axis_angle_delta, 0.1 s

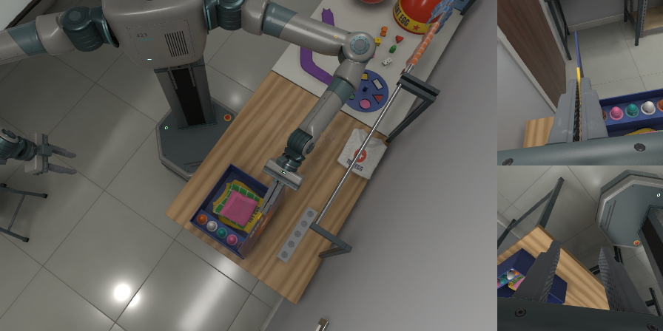R 420 -407 383, 0 34 -94, -100 1 0, 51. L 712 236 418, 64 -56 -53, -69 -72 -9, 4. Base. Camera 907 132 1586, -29 7 -95, 18 98 1

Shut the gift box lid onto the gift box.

right position: 0.0 0.0 0.0; rotation: 0.06 -0.44 0.90 0.1
left position: -2.4 -2.5 -0.6; rotation: 0.71 -0.71 0.00 6.7; gripper: 0.5
base: 0.0 0.0 0.0
